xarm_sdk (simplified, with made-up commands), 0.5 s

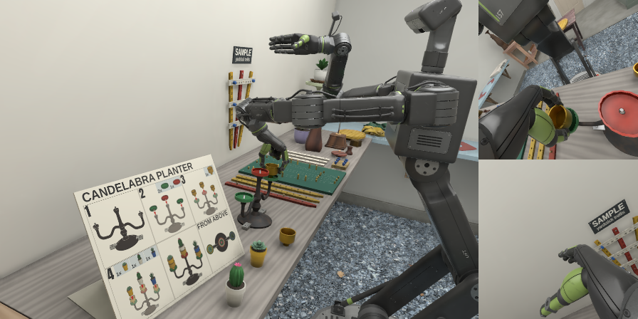R 505 -123 569, 62 75 -23, 78 -61 13, 96, tips 15 -12 123, 21 106 124, 4 106 125, -13 107 122, -28 104 102. L 462 54 152, 0 -1 -100, 96 27 -1, 40, tips 14 -16 124, 24 -72 125, 6 -71 126, -10 -43 56, -22 -42 51. Base. Camera 296 1258 545, 22 -93 -29, -96 -26 9
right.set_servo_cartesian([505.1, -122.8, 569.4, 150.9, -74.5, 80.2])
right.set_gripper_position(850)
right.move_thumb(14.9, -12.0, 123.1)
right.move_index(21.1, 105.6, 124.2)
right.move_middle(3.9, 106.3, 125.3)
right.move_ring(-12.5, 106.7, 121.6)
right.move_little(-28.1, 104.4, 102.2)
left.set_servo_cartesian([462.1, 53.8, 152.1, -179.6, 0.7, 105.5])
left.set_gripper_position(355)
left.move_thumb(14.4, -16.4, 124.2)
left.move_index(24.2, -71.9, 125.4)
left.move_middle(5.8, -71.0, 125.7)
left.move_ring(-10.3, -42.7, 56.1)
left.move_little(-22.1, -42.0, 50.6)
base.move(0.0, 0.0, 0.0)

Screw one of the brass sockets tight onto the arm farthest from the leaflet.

right.set_servo_cartesian([505.2, -122.8, 569.5, 150.8, -74.4, 80.3])
left.set_servo_cartesian([461.7, 54.5, 152.9, -179.9, -0.1, 132.6])
left.set_gripper_position(524)
left.move_thumb(15.1, -10.0, 124.3)
left.move_index(23.9, -83.0, 125.5)
left.move_middle(5.8, -83.6, 124.9)
left.move_ring(-10.2, -40.6, 61.3)
left.move_little(-21.6, -40.4, 55.2)
base.move(0.1, 0.0, 0.0)
